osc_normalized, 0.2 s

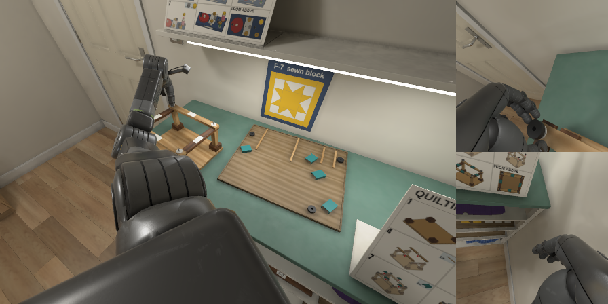R 277 -376 204, -25 4 -97, 95 -16 -26, 96, tips 15 -12 123, 21 106 124, 4 106 125, -13 107 122, -28 104 102. L 153 863 172, 0 0 -100, -22 -97 0, 31, tips 16 -24 124, 24 -70 126, 7 -70 126, -10 -40 61, -22 -39 55. Base. Head 62 46. Camera 28 72 619, 33 61 -72, 88 -47 0

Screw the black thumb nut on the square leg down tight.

[0.000, 0.000, 0.000, 0.000, 0.000, 0.000, -1.00, 0.000, 0.000, 0.000, 0.000, 0.000, 0.000, 0.000, 0.000, 0.000, 0.000, 0.000, 0.000, 0.000, 0.000, 0.000, 0.003, 0.004, 0.004, -0.002, 0.004, 0.602, 0.35, 0.000, 0.000, 0.000, 0.000, 0.000, 0.000, 0.000, 0.000, 0.000, 0.000, 0.000, 0.000, -0.002, 0.005, 0.007, 0.000, 0.000, 0.000, 0.000, 0.000]
